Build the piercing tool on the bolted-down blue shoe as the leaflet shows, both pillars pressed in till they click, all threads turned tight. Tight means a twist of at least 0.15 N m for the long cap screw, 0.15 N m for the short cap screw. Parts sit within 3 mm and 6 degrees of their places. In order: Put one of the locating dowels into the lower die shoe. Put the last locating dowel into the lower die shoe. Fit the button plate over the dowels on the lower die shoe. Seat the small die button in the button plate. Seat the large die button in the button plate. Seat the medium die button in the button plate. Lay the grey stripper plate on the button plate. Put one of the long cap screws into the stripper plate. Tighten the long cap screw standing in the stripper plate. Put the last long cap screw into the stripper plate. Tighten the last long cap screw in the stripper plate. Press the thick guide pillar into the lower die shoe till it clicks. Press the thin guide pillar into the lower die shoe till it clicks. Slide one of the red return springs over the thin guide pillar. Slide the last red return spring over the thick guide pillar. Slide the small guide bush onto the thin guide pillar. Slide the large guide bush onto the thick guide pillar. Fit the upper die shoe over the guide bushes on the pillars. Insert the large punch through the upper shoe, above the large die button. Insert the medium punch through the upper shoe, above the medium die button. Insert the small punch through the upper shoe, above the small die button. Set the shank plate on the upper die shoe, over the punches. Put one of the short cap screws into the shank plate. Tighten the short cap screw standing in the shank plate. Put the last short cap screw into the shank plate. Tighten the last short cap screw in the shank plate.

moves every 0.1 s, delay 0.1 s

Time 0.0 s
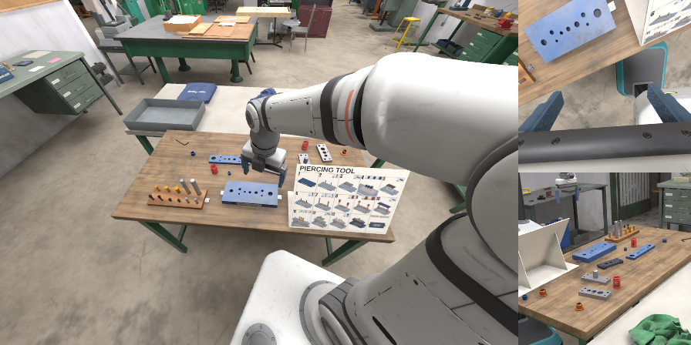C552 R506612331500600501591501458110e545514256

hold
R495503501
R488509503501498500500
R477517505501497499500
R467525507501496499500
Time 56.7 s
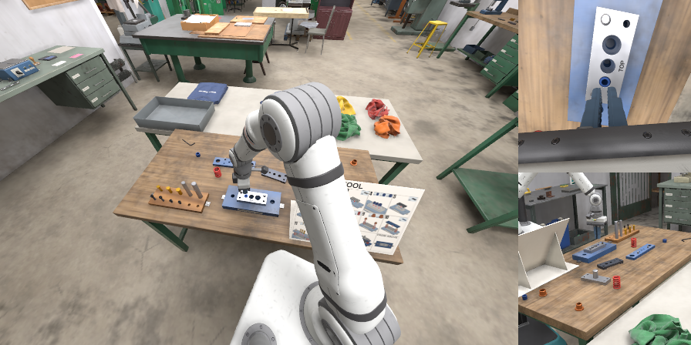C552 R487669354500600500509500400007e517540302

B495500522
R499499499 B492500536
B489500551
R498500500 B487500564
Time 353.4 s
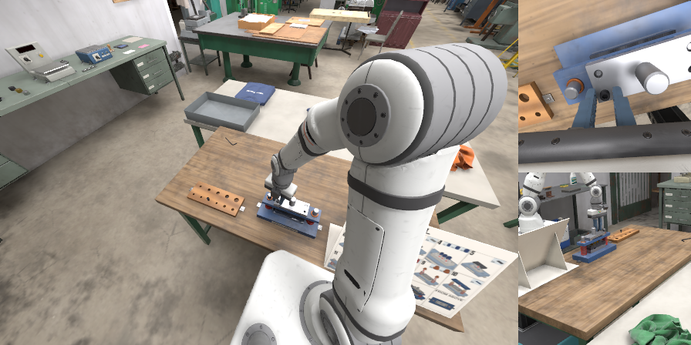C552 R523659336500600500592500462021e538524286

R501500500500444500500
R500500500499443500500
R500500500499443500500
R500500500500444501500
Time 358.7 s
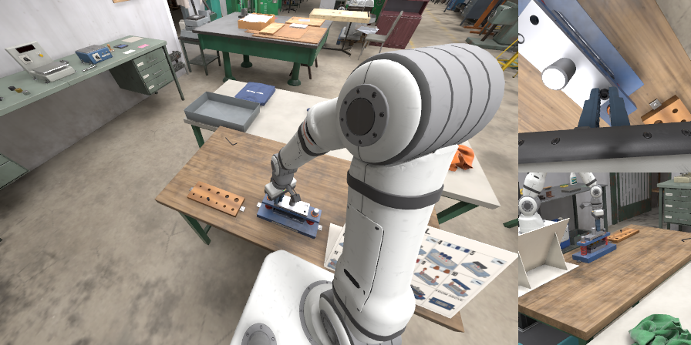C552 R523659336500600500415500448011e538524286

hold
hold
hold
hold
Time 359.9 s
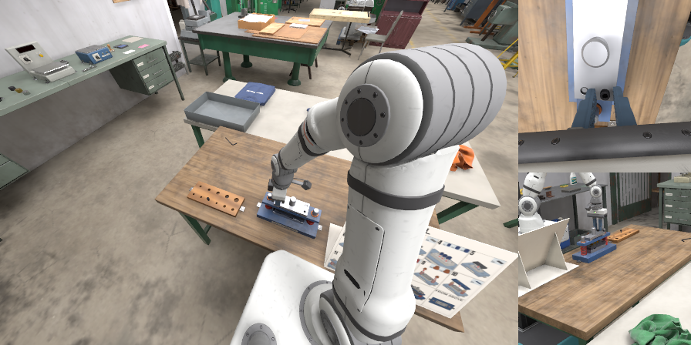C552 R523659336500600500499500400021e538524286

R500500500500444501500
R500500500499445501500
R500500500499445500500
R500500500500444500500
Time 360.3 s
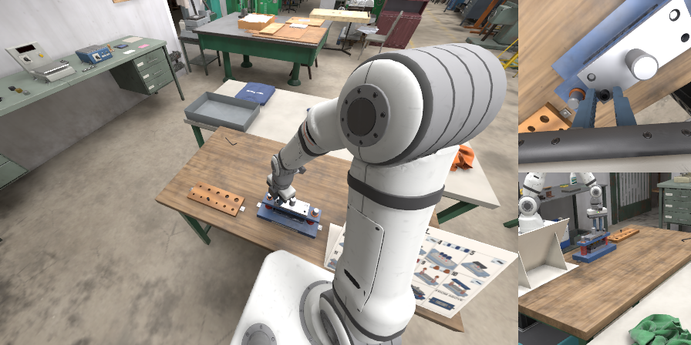C552 R523659336500600500572500431021e538524286

R500499500500444501500
R500499499500444501500
R500500500500445500500
R500500500500445500500
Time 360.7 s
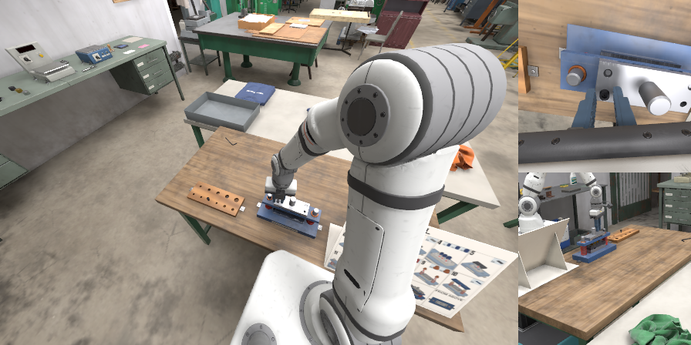C552 R523659336500600500600500507021e538524286

R500500500500444500500
R500500500500444500500
R500500500500444500500
R500500500500444500500
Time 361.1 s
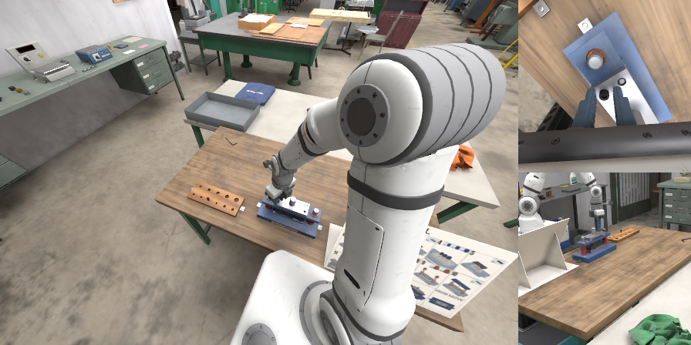C552 R523659336500600500563500578021e538524286

R500500500500445501500
R500499500499445501500
R500499500500444500500
R500500500500444500500
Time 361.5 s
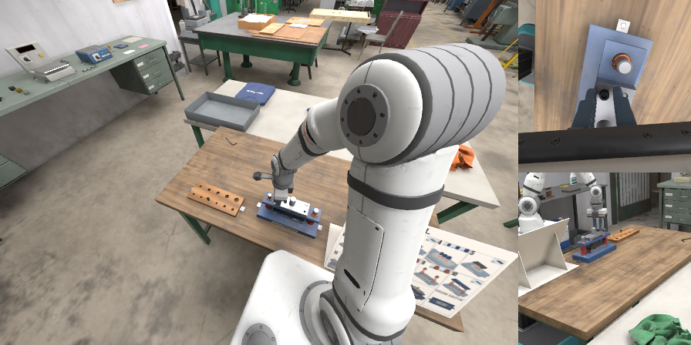C552 R523659336500600500486500599021e538524286

R500500499500444500500
R500500500500444500500
R500500500500445501500
R500500500500445501500
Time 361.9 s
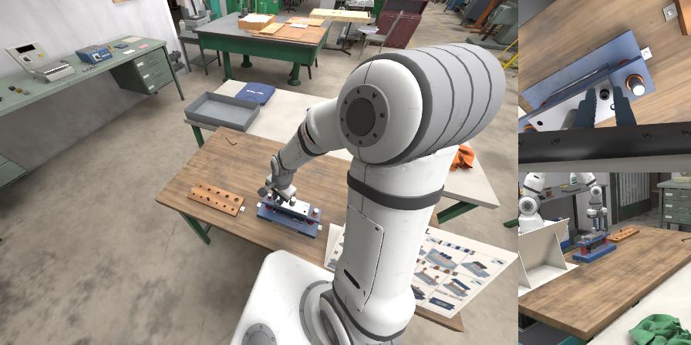C552 R523659336500600500417500556021e538524286

R500500500500446500479
R500500500500462500500
hold
R501499500500497500500
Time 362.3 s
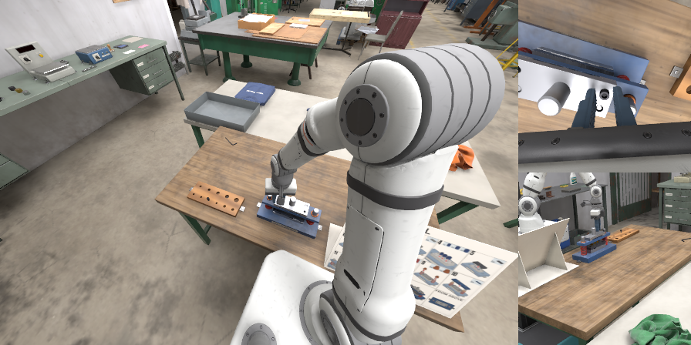C552 R523659336500600500400500496016e538524286

hold
hold
R500499500500502500500
R500499500500520500500
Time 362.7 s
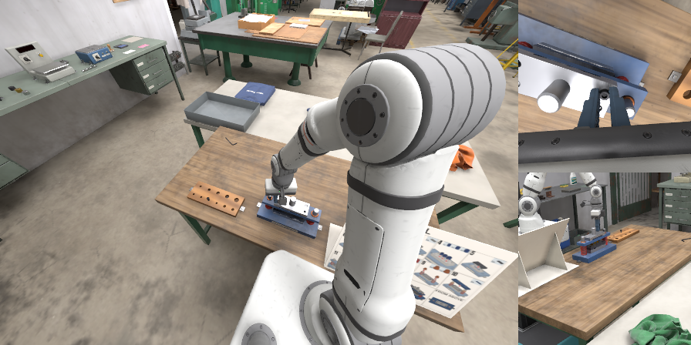C552 R523659336500600500400500496012e538524286

R500499500500544500500
R500499500500557500500
R500500500500559499500
R500500500500560499500
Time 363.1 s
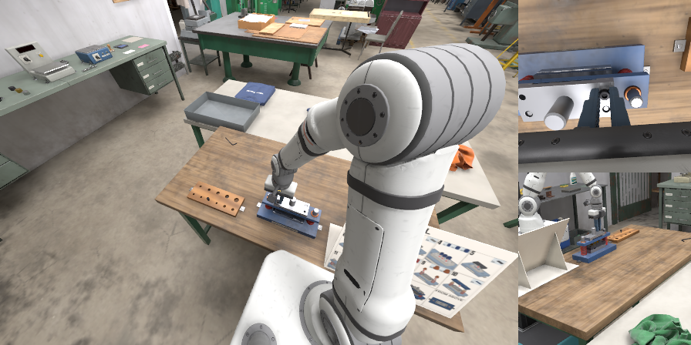C552 R523659336500600500417500556012e538524286

R500500500500560499500
R500500500500560500500
R500500500500560500500
R500499500500560499500
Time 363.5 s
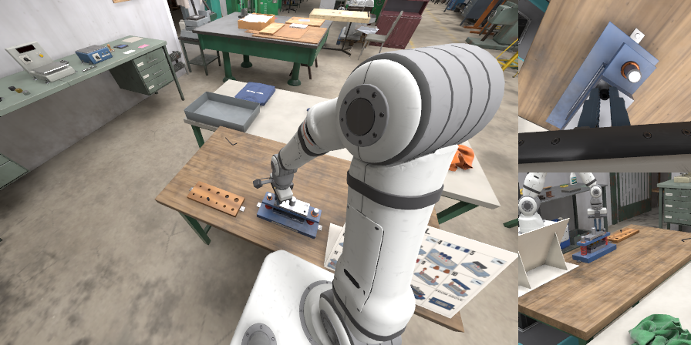C552 R523659336500600500491500600012e538524286

R500499500500560499500
R500499500500560499500
R500499500500560500500
R500499501501560500500
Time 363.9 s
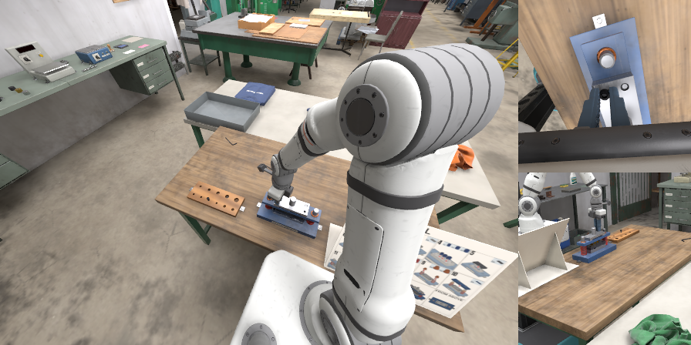C552 R523659336500600500572500570012e538524286

R500499501501560499500
R500499501500560499500
R500500501500560500500
R500500501501560500500
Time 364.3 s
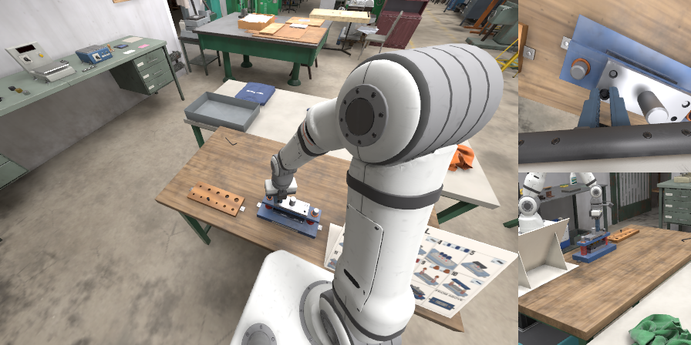C552 R523659336500600500599500489012e538524286

R500500501501560499500
R500500501500560499500
R501500501500560499500
R501500501500560499500
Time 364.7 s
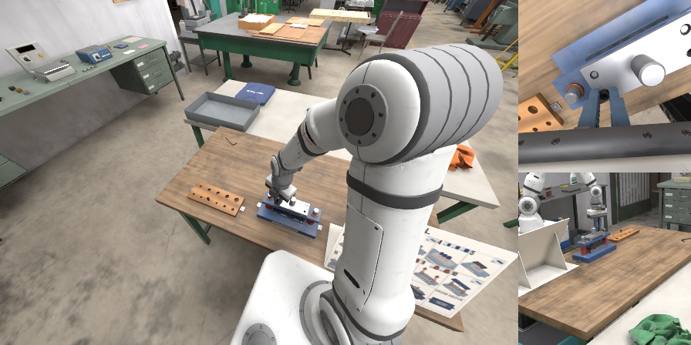C552 R522659336500600500554500416012e538524287

R501500500501560499500
R501500500501560499500
R501500500500559499500
R501500500500560500500
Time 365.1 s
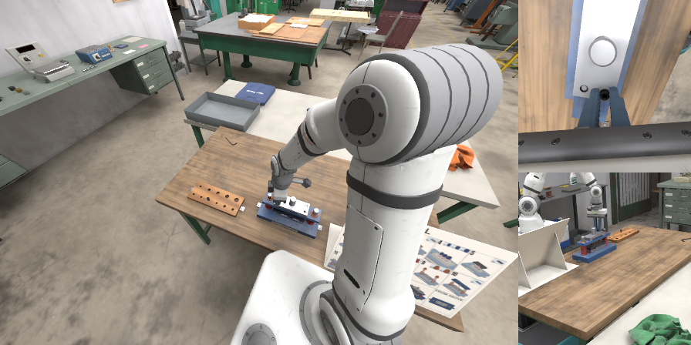C552 R523659336500600500469500405012e538524286

R501499500501558499500
R501499500500540499500
R501499500500517500500
hold
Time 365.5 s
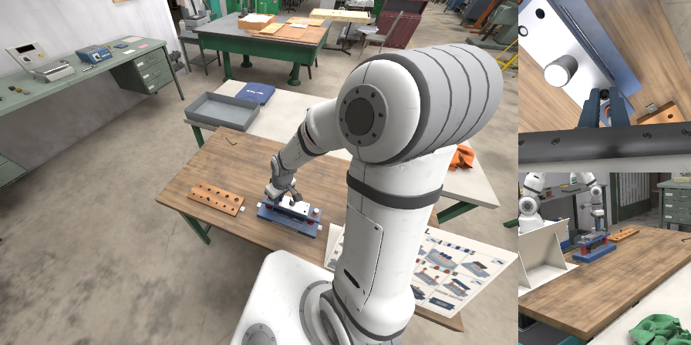C552 R523659336500600500416500446012e538524286

hold
R500499500500499500510
R500499500500499500509
hold
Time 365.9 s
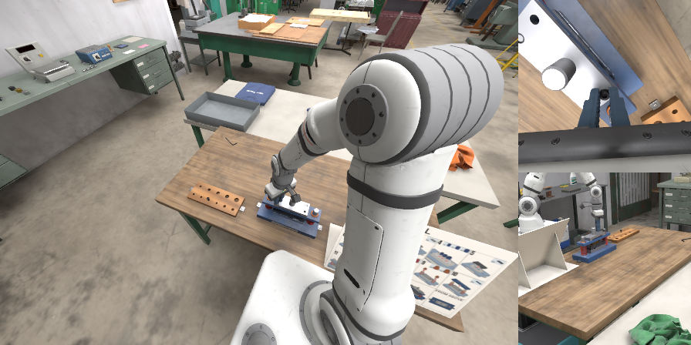C552 R522659336500600500415500447017e538524286

hold
R500500500500491500500
R501500500500468500500
R500499500500449500500
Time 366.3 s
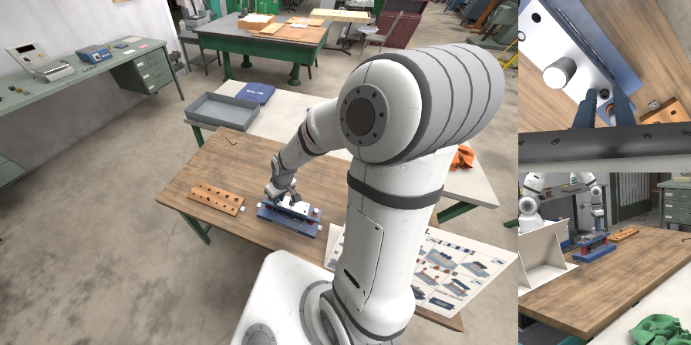C552 R523659336500600500422500438021e538524286

R500499500500442500500
R500499500500440500500
R500500499500440500500
R500500499499440501500
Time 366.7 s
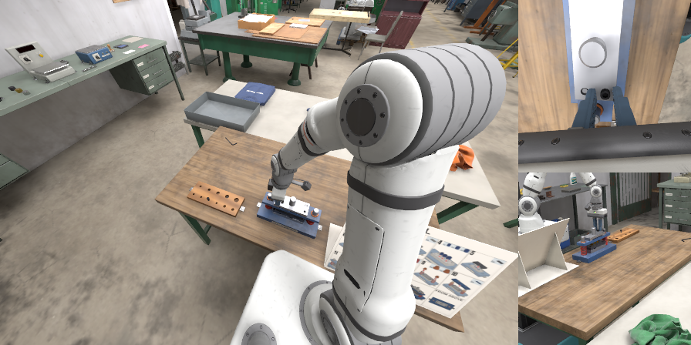C552 R523659336500600500496501400021e538524286

R500500500499440501500
R500500501500440500500
R500500500500440500500
R500500499500440501500
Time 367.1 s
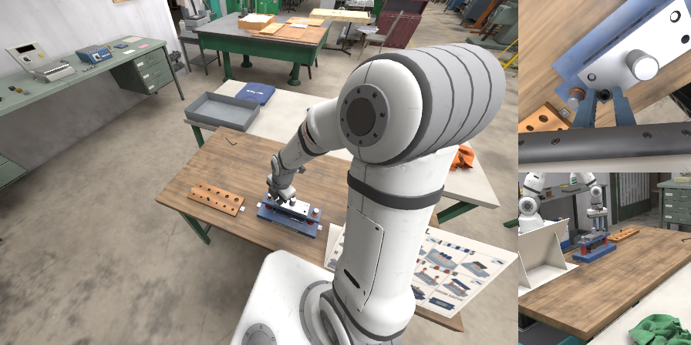C552 R523659336500600500575500434021e538524286

R500500500500440501500
R500500500500440500500
R500500500500440500500
R500500500499440500500
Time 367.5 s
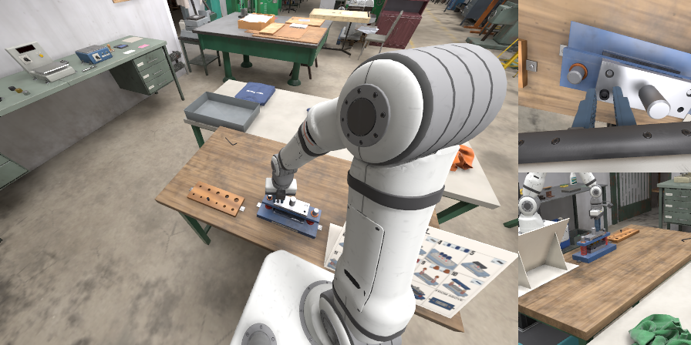C552 R523659336500600500599500516021e538524286

R500499500499441500500
R500499500500440500500
R500500500500440501500
R500500500500440501500
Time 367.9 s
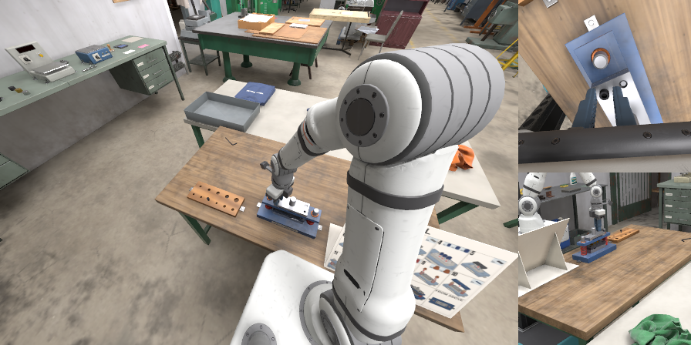C552 R523659336500600500550500587021e538524286

R500500500500440501500
R500500500500440500500
R500500500500440500500
R500500500500440500500
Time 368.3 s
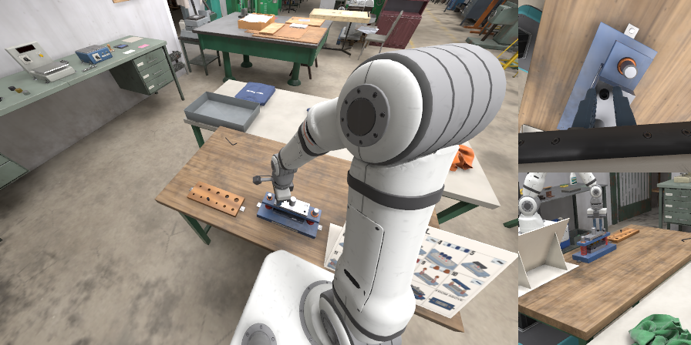C552 R523659336500600500464500593021e538524286

R500500500500441501500
R500499499500440501500
R500499500500440500500
R500500500500449500479
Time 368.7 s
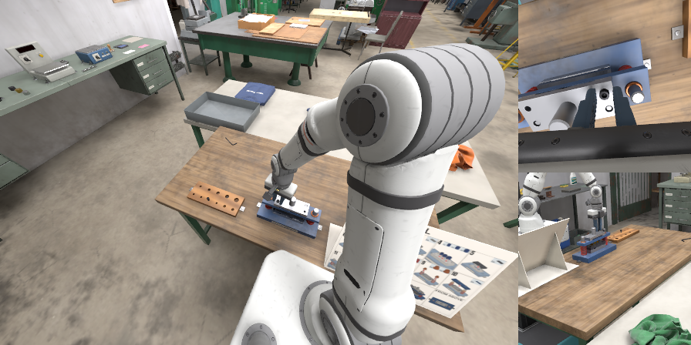C552 R523659336500600500405500532021e538524286

R500500500500472500500
hold
hold
hold
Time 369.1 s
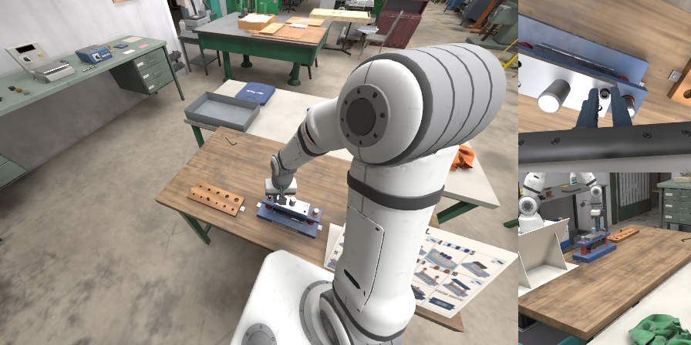C552 R523659336500600500400500496011e538524286

hold
R500500500500509500500
R500500500500532500500
R500500500500551500500
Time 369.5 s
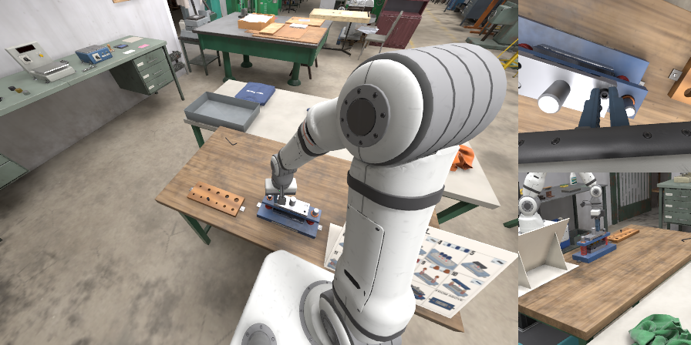C552 R523659336500600500400500507010e538524286

R500500500500558500500
R500500500500560500500
R500500500500560499500
R500500500500560499500
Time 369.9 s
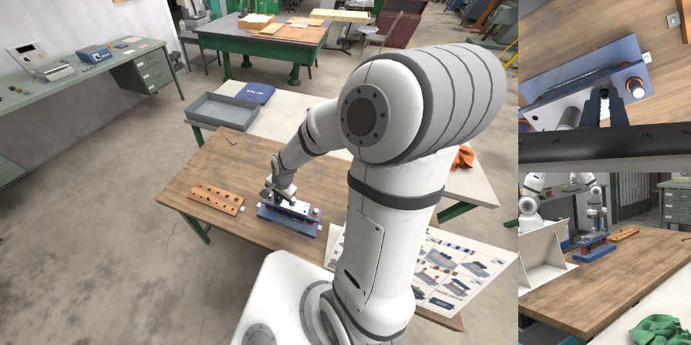C552 R523659336500600500441500580010e538524286

R500500500500560499500
R500500500500560500500
R500500500500560500500
R500500500500560499500
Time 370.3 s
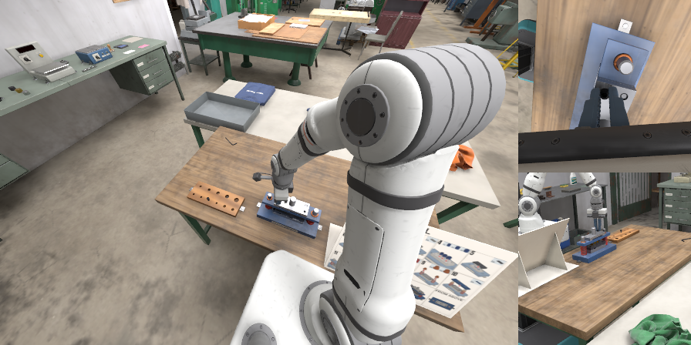C552 R523659336500600500524500597010e538524286

R500500500500560499500
R500500500500560499500
R500500501501560500500
R500500501501560500500
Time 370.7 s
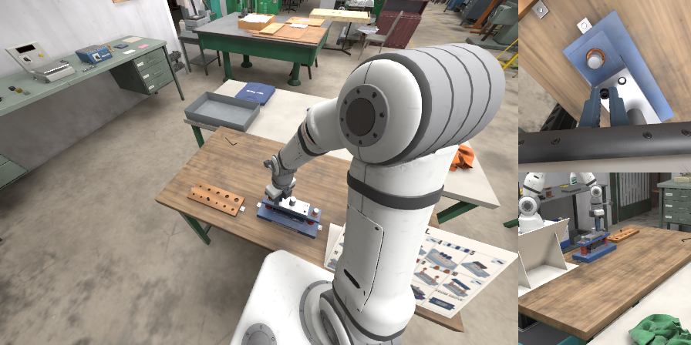C552 R523659336500600500591500542010e538524286

R500500501500560499500
R500500501500560499500
R500500501501560499500
R500500501501560499500
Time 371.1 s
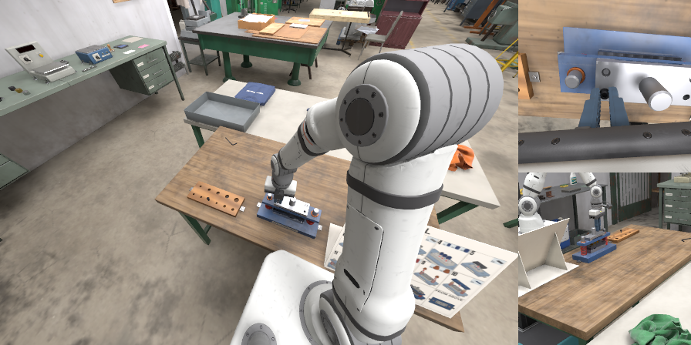C552 R523659336500600500590500456010e538524286

R500500501501560500500
R501500500501560500500
R501500500500560499500
R501500500500560499500
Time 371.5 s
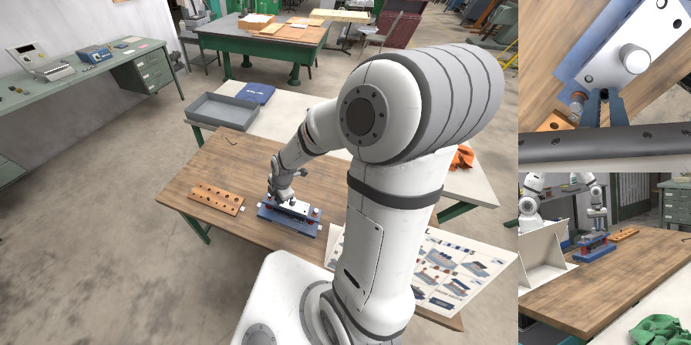C552 R523659336500600500523500403010e538524286

R501500500500560499500
R501500500500560499500
R501500500500560499500
R501500500500550499500
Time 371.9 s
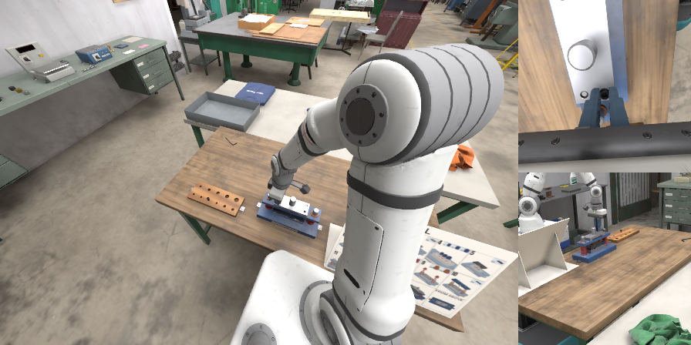C552 R523659336500600500439500421010e538524286

R501500500500528499500
hold
hold
R500500500500500500511
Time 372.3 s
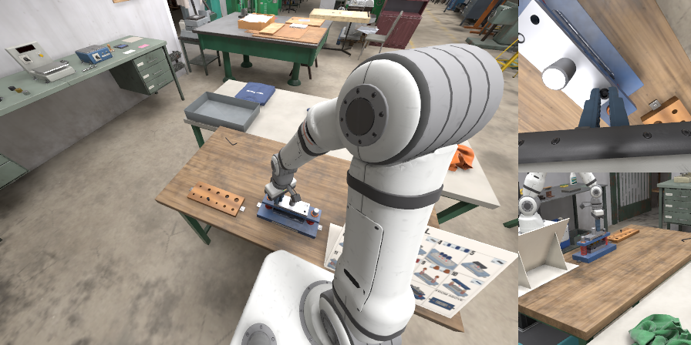C552 R523659336500600500415500447010e538524286

hold
hold
hold
R500500500500498500500
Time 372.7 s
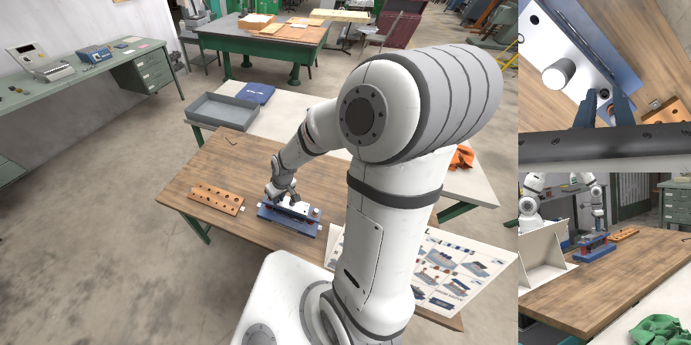C552 R523659336500600500415500447021e538524286

R500500500500480500500
R500500500500456500500
R500499500500443500500
R500499500500441501500
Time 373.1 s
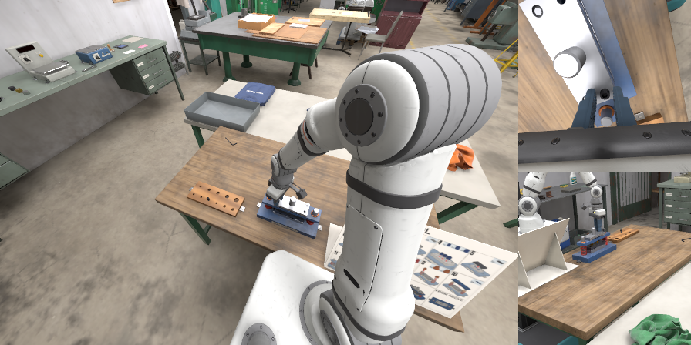C552 R523659336500600500454500411021e538524286

R500500500500440501500
R500500500500440501500
R500500499500440500500
R500500499500440500500
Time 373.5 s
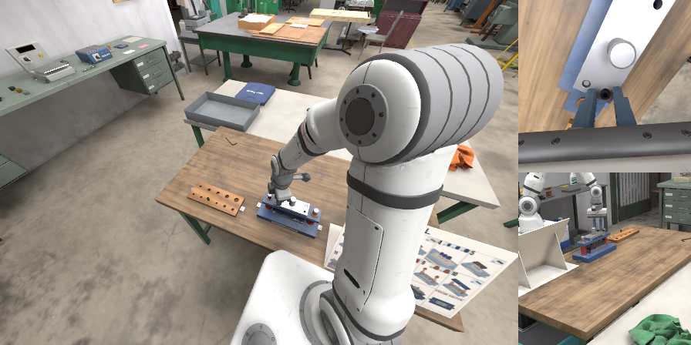C552 R523659336500600500539500408021e538524286

R500500500500440500500
R500500500499440501500
R500500500499440501500
R500500500500440500500
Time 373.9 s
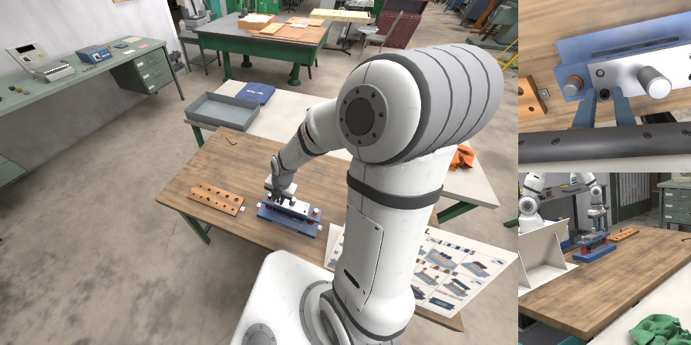C552 R522659336500600500596500472021e538524286

R500500500500440500500
R500499500500440500500
R501499500500440501500
R500500500500440501500
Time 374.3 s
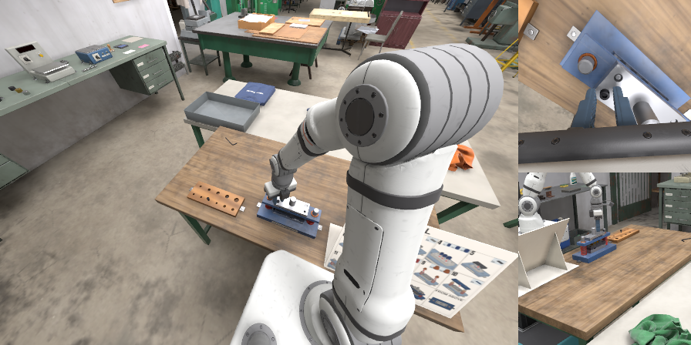C552 R523659336500600500582500557021e538524286

R500500500500441500500
R500500500500441500500
R500500500500440500500
R500500500500440500500
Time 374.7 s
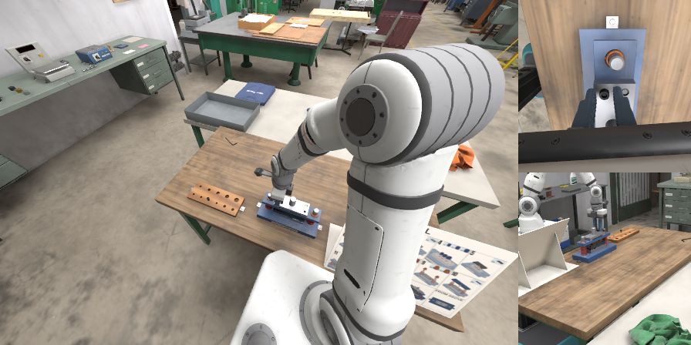C552 R523659336500600500508500600021e538524286

R500500500500440500500
R500500500499440500500
R500500500499440501500
R500500500500440501500
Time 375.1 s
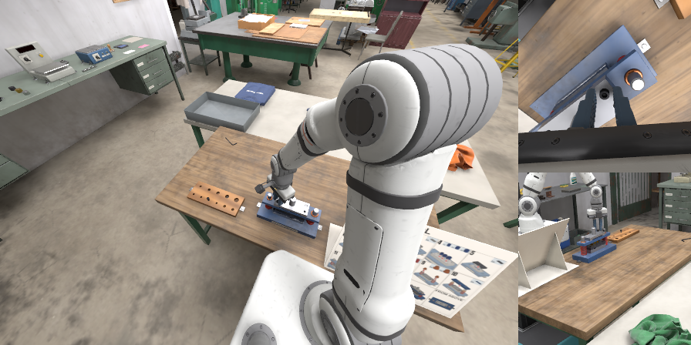C552 R523659336500600500428500569021e538524287

R500499500500440501500
R500499499500442500479
R500500500500460500500
R500500500500483500500
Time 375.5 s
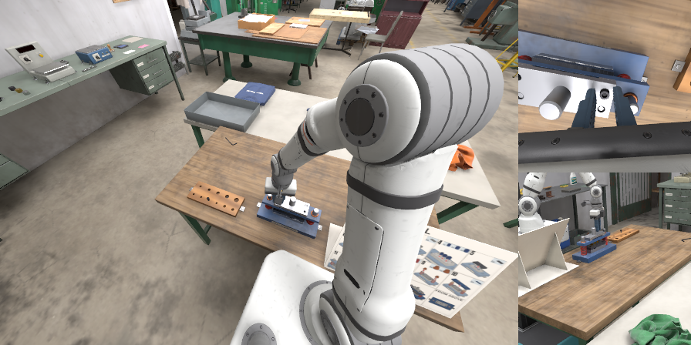C552 R523659336500600500400500499013e538524286

hold
R500500500500502500500
R500500500500520500500
R500500500500543500500
